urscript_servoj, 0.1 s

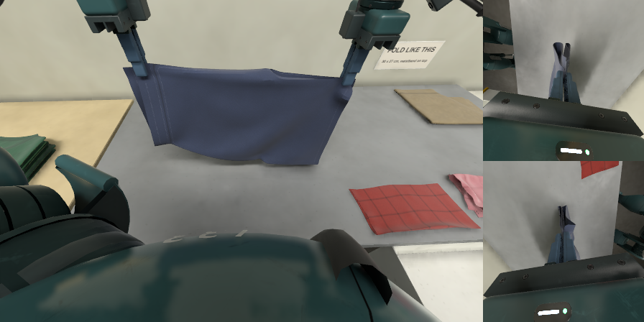R joints 106 0 -85 48 -82 105 -68, 553 -6 1137, 0 0 -100, -89 -46 0, 3. L joints 129 74 -97 109 -69 114 -24, 355 367 1168, 0 -1 -100, 89 46 0, 5. Torso joints 405. Base. Head 25 50. Camera 99 33 1329, 58 27 -77, 42 -91 0
servoj([1.8487, 0.0072, -1.4795, 0.8296, -1.4237, 1.8282, -1.1947]) # right
rq_move(247) # right
servoj([2.2554, 1.2955, -1.7017, 1.9017, -1.1999, 1.9952, -0.4111]) # left
rq_move(243) # left
set_torso([0.405])
set_base([0.000, 0.000, 0.0000])
set_head([0.4359, 0.8713])

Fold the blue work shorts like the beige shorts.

servoj([1.8498, 0.0097, -1.4799, 0.8342, -1.4252, 1.8281, -1.1900]) # right
rq_move(242) # right
servoj([2.2553, 1.2961, -1.7021, 1.9022, -1.2003, 1.9978, -0.4083]) # left
rq_move(255) # left
set_base([0.000, 0.000, 0.0001])
